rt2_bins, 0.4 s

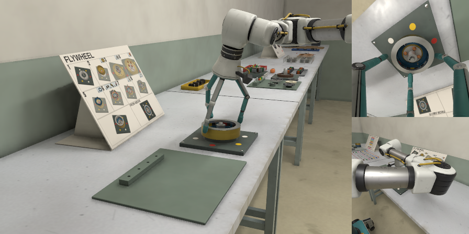R 536 -131 61, 25 -16 -95, 85 51 14, 107, tips 0 -78 200, 72 42 200, -15 9 199. Base. Camera 209 900 356, 39 -88 -26, -91 -41 0

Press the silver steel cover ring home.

0 128 128 130 136 140 128 94 128 128 128 130 129 128 128 128 128 128 128 128
